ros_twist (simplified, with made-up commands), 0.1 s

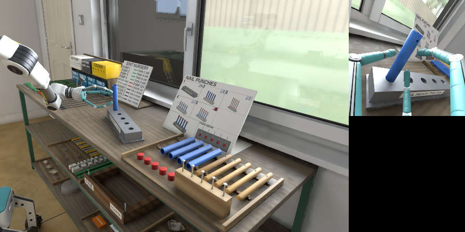R 700 -1 131, 92 -39 -4, -40 -92 -1, 53, tips 0 -33 200, 28 16 200, -28 16 200. Base. Camera 499 -1337 509, 37 86 -34, 92 -38 4

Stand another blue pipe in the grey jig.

twist: {linear: {x: -0.050, y: 0.024, z: 0.210}, angular: {x: 0.00, y: 0.00, z: 0.00}}
gripper: {position: 0.053}
thumb: {thumb_x: 0.000, thumb_y: 0.000, thumb_z: 0.000}
index: {index_x: 0.000, index_y: 0.000, index_z: 0.000}
middle: {middle_x: 0.000, middle_y: 0.000, middle_z: 0.000}
cmd_vel: {linear: {x: 0.000, y: 0.000}, angular: {z: 0.00}}
